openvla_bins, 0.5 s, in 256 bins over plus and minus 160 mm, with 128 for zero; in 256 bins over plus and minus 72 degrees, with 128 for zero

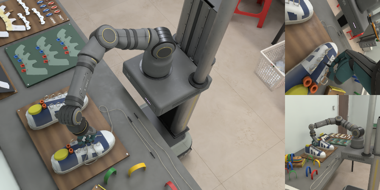R -220 190 1267, -27 80 54, 73 -19 65, 0, tips 15 32 90, 16 45 91, 6 38 53. Base. Camera 2103, 9 -55 -83

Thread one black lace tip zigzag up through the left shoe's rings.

116 126 145 144 125 143 0 128 128 128 128 128 128 128 128 128 128 128 128
